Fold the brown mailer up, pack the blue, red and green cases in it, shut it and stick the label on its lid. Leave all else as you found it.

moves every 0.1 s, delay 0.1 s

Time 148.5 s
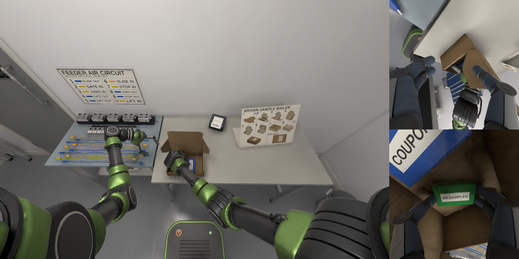C552 R472730354486599509448500415070t500458645i512545646m488545647e528651273 L434694362552585486570468564071t500545646i512456647m488456647e429651279 E500552

hold
Rt500508500i500493500m500493500
Rt500501500i500500501m500500501
Rt500499500i500502500m500502500
Rt500498500i500503500m500503500
Rt500496500i500503500m500503500
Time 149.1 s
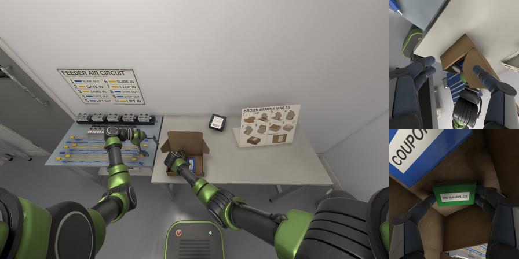C552 R472730355485599509448500415074t500456645i512547647m488547647e528651274 L434694362552585486570468564071t500545646i512456647m488456647e429651280 E500552

Rt500492500i500506500m500505500
Ri500506500m500503500
Ri500506500
Ri500502500
hold
hold
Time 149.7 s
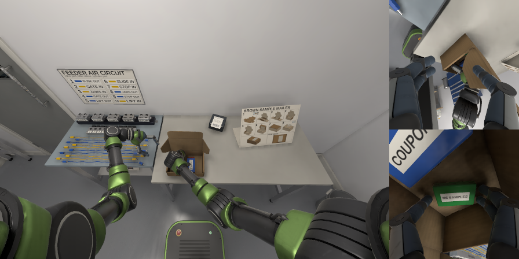C552 R472730355485599509448500415086t500448645i512552646m488551647e528651273 L434694362552585486570468564071t500545646i512456647m488456647e429651280 E500552

Ri500499499
hold
Ri500499500
Ri500498500
hold
R501495499
R501477499
R501456499
R501440499500500501500
R504437498499503502500
R511454495495511508500
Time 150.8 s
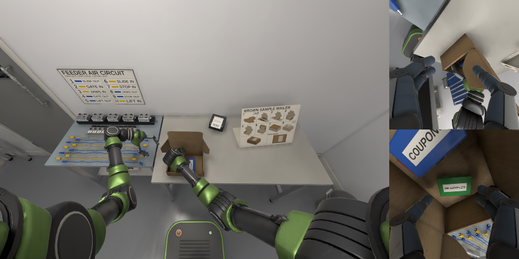C552 R472719355485598509448500415086t500448645i512551646m488551647e530652271 L434694362552585486570468564071t500545646i512456647m488456647e429651279 E500552

R520475491491520514500
R526491489489526519500
R529497487488529521500
R530499487487530521500
R530500486486531521500
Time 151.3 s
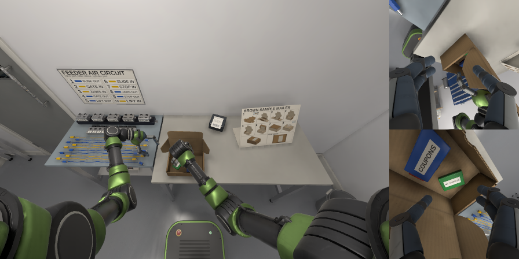C552 R480708351466594505427477435086t500448645i512551646m488551647e539656267 L434694362552585486570468564071t500545646i512456647m488456647e429651279 E500552

R530501486486531520500
R528501486487530519500
R520500489491521513500
R511499494495512507500
R504499497498504503500
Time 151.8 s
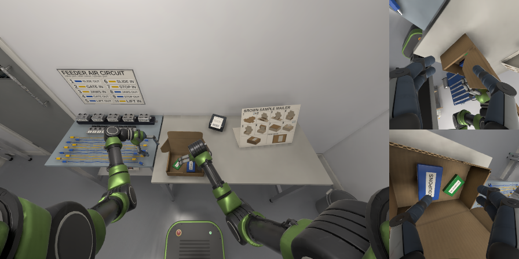C552 R490708346445583507418449472086t500448645i512551646m488551647e546658261 L434694362552585486570468564071t500545646i512456647m488456647e428651280 E500552

hold
hold
hold
R501497499 L501496499
R501490499e499491502 L501490498e500491501
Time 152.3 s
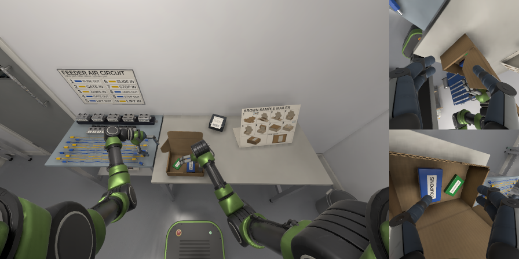C552 R490708346444583508419448475086t500448645i512551646m488551647e547658260 L434693362552585486570468564071t500545646i512456647m488456647e429651280 E500552

R501481499e499482502 L501481498e500482501
R501473499e499474502 L501473499e500474501
R501472499e499472502 L501471499e500472501
R501475499e499473501 L501474499e500472502
R501483499e499480501 L501482499e500480501
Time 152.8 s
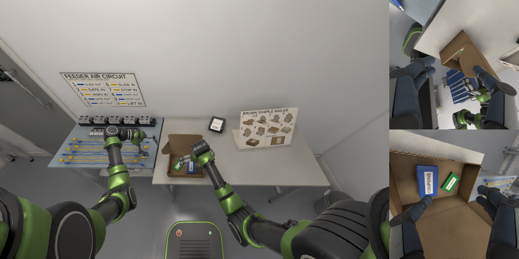C552 R490707346444583507419448475086t500448645i512551646m488551647e547659261 L434693362552585486570468564071t500545646i512456647m488456647e429652280 E500552

L501491499
hold
hold
hold
B503506499
B509517497
